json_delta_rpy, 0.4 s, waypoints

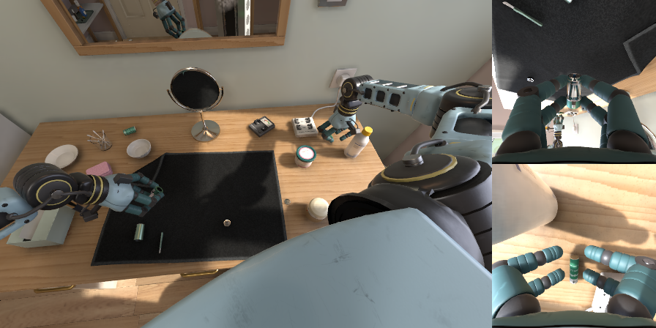R 362 -590 15, -8 3 -100, 34 94 0, 25, tips 19 -21 109, 19 20 109, -19 20 109, -19 -20 109. L 430 64 122, 5 -50 -86, 100 10 0, 14, tips 19 15 130, 19 -15 130, -19 -17 130, -19 16 130. Base. Head -31 57. Camera 112 -38 622, 46 -28 -84, -52 -85 0

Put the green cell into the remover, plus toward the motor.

{"right": {"position": {"x": 2.6, "y": -1.0, "z": -26.2}, "rotation": {"roll": -0.4, "pitch": 0.3, "yaw": 0.5}, "thumb": {"thumb_x": 0.0, "thumb_y": 0.0, "thumb_z": -0.1}, "index": {"index_x": 0.0, "index_y": 0.6, "index_z": -0.6}, "middle": {"middle_x": 0.0, "middle_y": 0.4, "middle_z": -0.3}, "ring": {"ring_x": 0.0, "ring_y": 0.5, "ring_z": -0.8}}, "left": {"position": {"x": -0.1, "y": 0.2, "z": 0.1}, "grip": 0.00, "thumb": {"thumb_x": 0.0, "thumb_y": -15.2, "thumb_z": -6.2}, "index": {"index_x": 0.0, "index_y": 27.0, "index_z": -15.0}, "middle": {"middle_x": 0.0, "middle_y": 28.2, "middle_z": -14.1}, "ring": {"ring_x": 0.0, "ring_y": -31.9, "ring_z": -19.8}}, "base": {"forward": -0.2, "left": 0.0, "turn_left": 0.0}}
